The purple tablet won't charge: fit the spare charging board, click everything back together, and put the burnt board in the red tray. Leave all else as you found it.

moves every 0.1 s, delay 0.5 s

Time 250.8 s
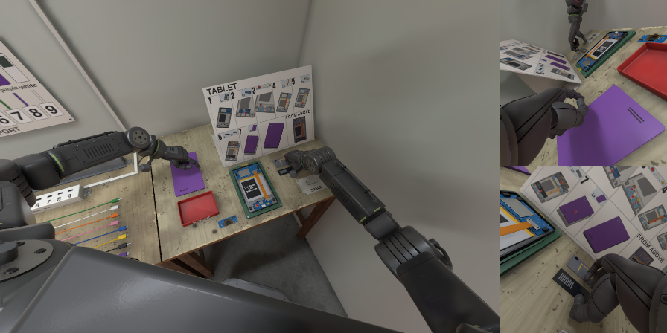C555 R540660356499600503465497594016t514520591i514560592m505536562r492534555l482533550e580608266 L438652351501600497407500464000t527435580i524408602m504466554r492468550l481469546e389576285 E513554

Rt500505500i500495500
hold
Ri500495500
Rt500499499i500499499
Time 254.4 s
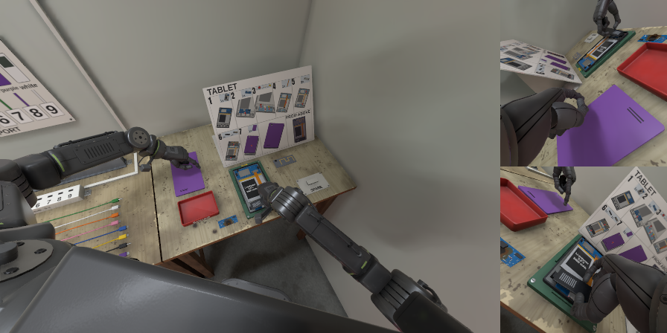C555 R511656319499600503465497594012t515522591i515555592m505538553r492535547l482536543e577621246 L439653351501600497407500464000t527435580i524408602m504466554r492468550l481469546e389576286 E513554

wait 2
R501503499
R501505499501499499500
R501505499
Rt501507497i500494498
Rt500502499i500498499
Rt500499501i500500499
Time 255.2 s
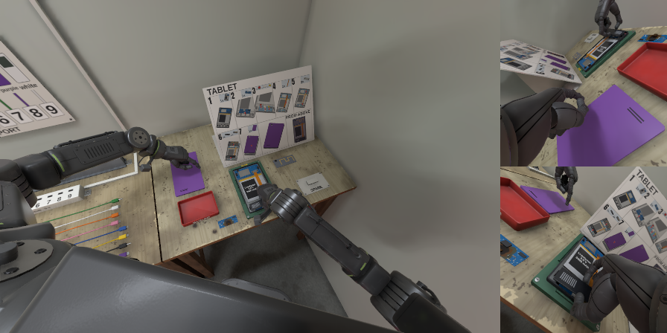C555 R511656319498600503465497594012t515522591i515555592m505538553r492535547l482536543e577621246 L438653351501600497407500464000t527435580i524408602m504466554r492468550l481469546e389576286 E513554

Rt500498501i501501500
Rt500497501i500502500
Rt500496500i500503500
hold
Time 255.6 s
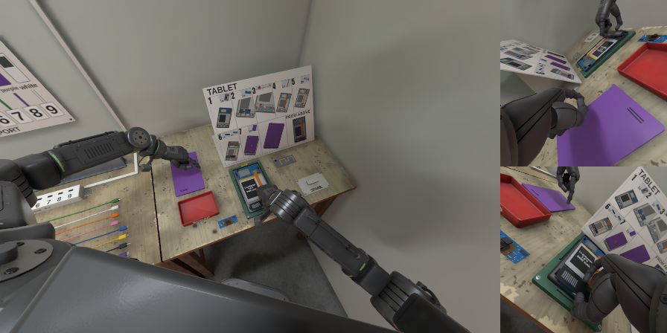C555 R511658319499600503464497593012t515522591i515556592m505538553r492535547l482536543e577621246 L438653351501600497407500464000t527435580i524408602m504466554r492468550l481469546e389576286 E513554

Rt499499499i499502500m500499504r500498502l500500502
Rm500500505r500499505l500498504
R500497499t499501500m500500506l501497504
R500494499t500501500m500500505r500500503l501498504
Rm500499504r500500502l500500502
